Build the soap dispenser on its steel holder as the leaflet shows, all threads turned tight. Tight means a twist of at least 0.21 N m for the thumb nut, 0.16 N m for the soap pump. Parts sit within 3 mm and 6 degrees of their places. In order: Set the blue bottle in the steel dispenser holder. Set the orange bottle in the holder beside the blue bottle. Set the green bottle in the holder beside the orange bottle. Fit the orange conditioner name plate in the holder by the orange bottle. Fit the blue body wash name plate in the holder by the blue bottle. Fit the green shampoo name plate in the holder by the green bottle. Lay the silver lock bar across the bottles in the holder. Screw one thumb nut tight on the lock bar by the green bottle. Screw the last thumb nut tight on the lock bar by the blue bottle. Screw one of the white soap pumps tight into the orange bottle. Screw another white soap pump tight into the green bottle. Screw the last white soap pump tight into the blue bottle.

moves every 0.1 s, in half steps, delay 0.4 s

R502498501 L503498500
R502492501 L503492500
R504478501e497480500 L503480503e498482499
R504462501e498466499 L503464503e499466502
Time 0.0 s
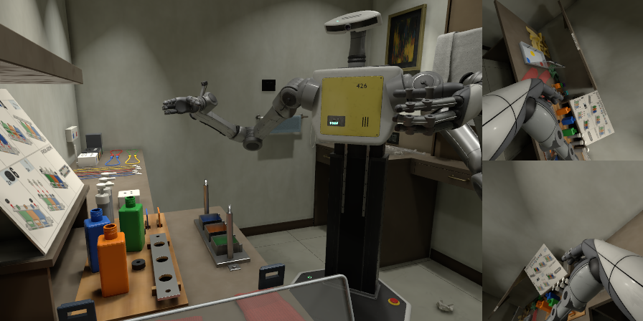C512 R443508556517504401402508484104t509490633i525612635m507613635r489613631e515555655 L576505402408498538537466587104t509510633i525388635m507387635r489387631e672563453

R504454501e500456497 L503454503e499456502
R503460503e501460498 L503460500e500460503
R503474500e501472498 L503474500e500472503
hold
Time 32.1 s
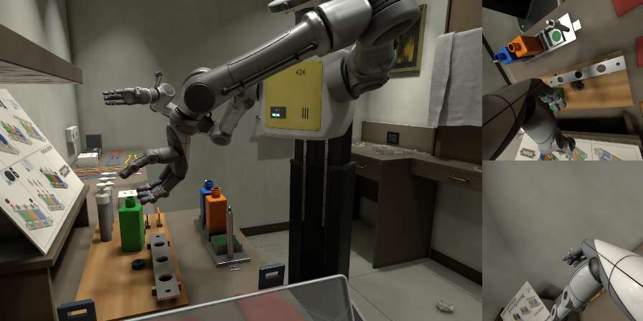C512 R388499553499504400400508501104t509490633i525612635m507613635r489613631e477546637 L448546403416547472474421445060t512487634i525411636m506411636r489410632e558467393

L497486529404596472500e436482543
L485472521406584476500e441482542
L475460518413570482500e445486540
L473456517425556487500e455490535
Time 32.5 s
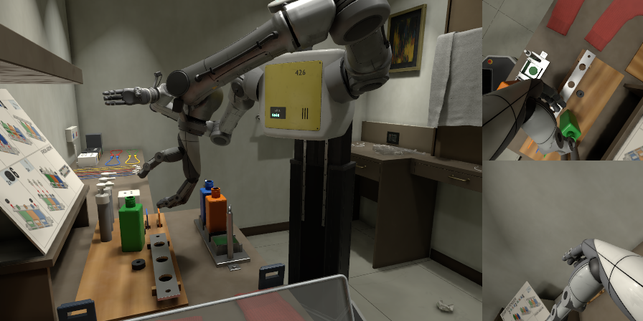C512 R388499553499504400400508501104t509490633i525612635m507613635r489613631e477546637 L451552420420560504445424534060t512487634i525411636m506411636r489410632e544462400

L474458515440542491500e466492529
L481466513459526497500e474498522
L492478506477512499500e483500514
L499492502492504501500
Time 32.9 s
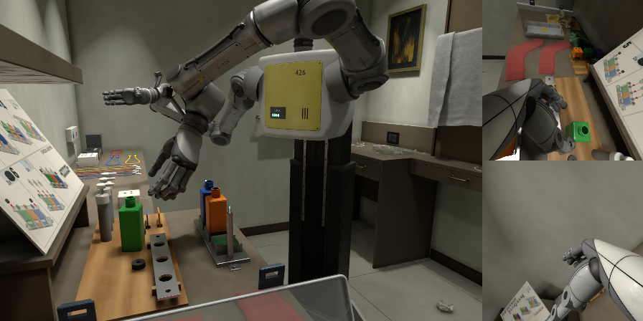C512 R388499553499504400400508501104t509490633i525612635m507613635r489613631e477546637 L448547424434575503475474593060t512487634i525411636m506411636r489410632e534459408

L503498500
hold
hold
L503520500t500502500i500498500m500498500r500498500
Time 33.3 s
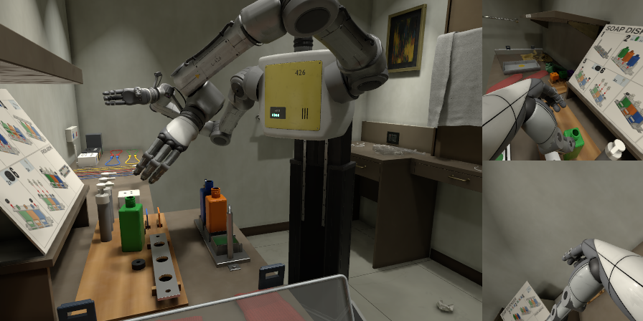C512 R388499553499504400400508501104t509490633i525612635m507613635r489613631e477546637 L445541425436577494490499600060t512487634i525411636m506411636r489410632e531458410

L503542500
L500562500
L493568499
L486568498
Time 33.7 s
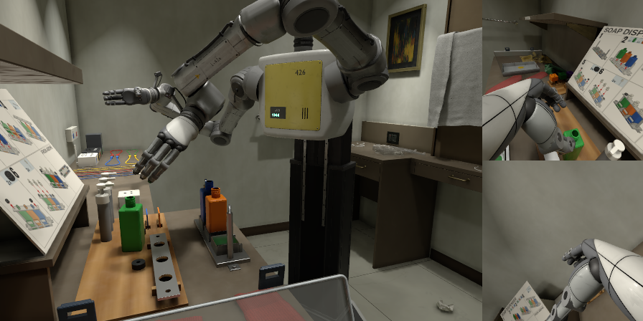C512 R389499553499504400400508501104t509490633i525612635m507613635r489613631e477546637 L444543425436577494491500600060t512487634i525411636m506411636r489410632e531459410

L476558498
L470546498
L471538497
L476532498
